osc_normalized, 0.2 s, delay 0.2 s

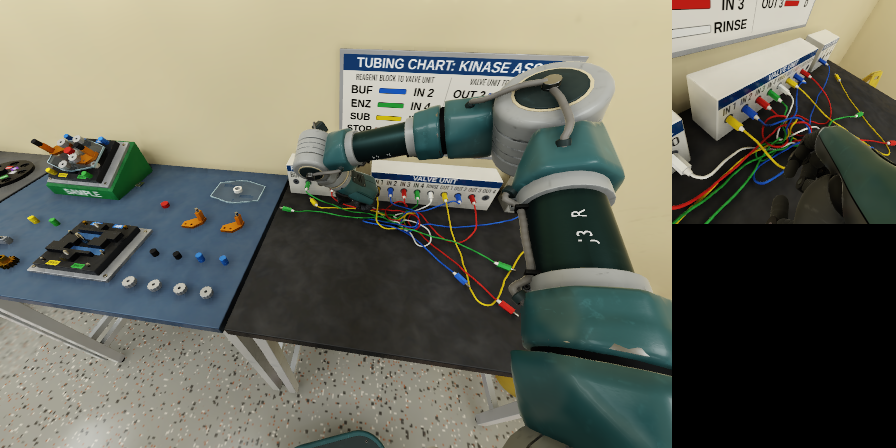R 595 -164 106, 29 1 -96, -7 -100 -3, 10, tips 18 29 106, 18 65 108, 6 43 74, -10 40 66, -22 39 59. Base. Head -12 46. Camera 133 -19 531, 68 -14 -72, -20 -98 0

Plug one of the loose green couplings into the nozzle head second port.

[-0.130, -0.259, -0.021, 0.003, -0.007, -0.493, 0.78, 0.000, 0.000, 0.000, 0.000, 0.000, 0.000, 0.000, 0.000, 0.000, 0.000, 0.000, 0.000, 0.000, 0.000, 0.000, 0.000, 0.000, 0.000, 0.000, 0.000]
